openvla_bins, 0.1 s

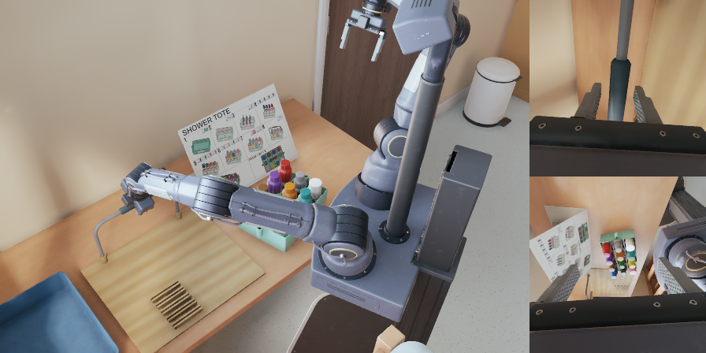R 306 -408 1763, -24 87 43, 77 44 -46, 110. L -406 89 1691, -30 37 88, 58 80 -14, 45. Base. Camera 1412, 0 -72 -70

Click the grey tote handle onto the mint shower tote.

128 128 128 128 128 128 255 128 128 128 128 128 128 11 128 128 128
